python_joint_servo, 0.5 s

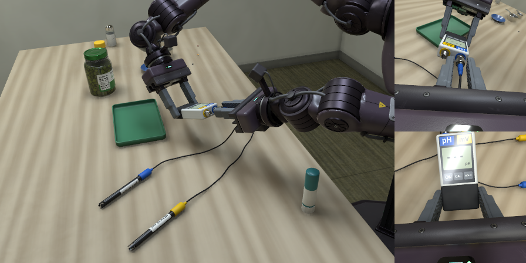R joints -23 122 -14 79 -13 76 44, 471 -470 88, 13 69 -71, 99 -9 9, 54. L joints 70 -7 -70 67 -40 7 66, 465 -354 123, -6 -94 -34, -99 1 14, 20. Torso joints 549. Camera 1073 128 565, -62 -57 -54, -66 75 -5
right.servo_j([-0.395, 2.124, -0.244, 1.376, -0.222, 1.327, 0.771])
right.gripper.move(0.054)
left.servo_j([1.222, -0.130, -1.214, 1.176, -0.697, 0.122, 1.160])
left.gripper.move(0.020)
torso.move(0.549)

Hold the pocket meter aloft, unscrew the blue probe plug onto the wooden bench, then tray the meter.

right.servo_j([-0.393, 2.122, -0.244, 1.375, -0.222, 1.329, 0.771])
right.gripper.move(0.044)
left.servo_j([1.411, -0.077, -1.505, 1.227, -0.425, 0.246, 0.337])
